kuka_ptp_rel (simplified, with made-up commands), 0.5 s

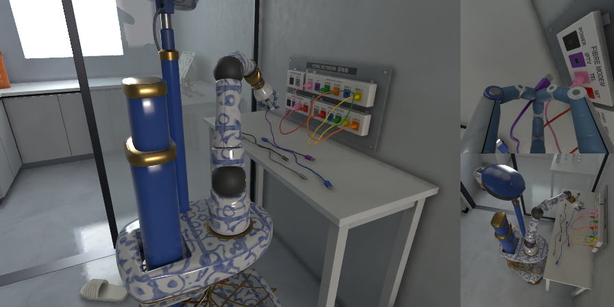R joints -69 18 -18 84 -25 51 116, 474 413 113, 62 14 -77, 53 -80 27, 1, tips 0 -10 133, 5 3 130, -8 6 133. Torso joints 261. Base. Camera -255 -726 443, 37 84 -39, 91 -41 -1

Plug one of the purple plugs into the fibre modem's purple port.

PTP_REL {A1 4.42, A2 11.07, A3 -1.77, A4 -16.11, A5 2.78, A6 6.95, A7 3.37}
GRIP(0.0)
SET_thumb({thumb_x 0.0, thumb_y -0.8, thumb_z 1.1})
SET_index({index_x 1.9, index_y 0.1, index_z 2.0})
SET_middle({middle_x -1.9, middle_y 1.2, middle_z 2.0})
